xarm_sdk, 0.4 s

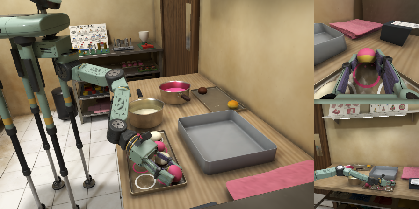R 783 -670 32, 79 -51 -34, -54 -84 0, 47. Base. Camera 780 -1249 556, -5 90 -43, 100 3 -5
arm.set_servo_cartesian([782.5, -670.0, 32.0, 179.8, -69.8, -32.6])
arm.set_gripper_position(330)
base.move(0.0, 0.0, 0.0)

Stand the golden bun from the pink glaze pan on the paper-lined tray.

arm.set_servo_cartesian([782.6, -669.9, 32.2, 179.8, -69.8, -32.5])
arm.set_gripper_position(430)
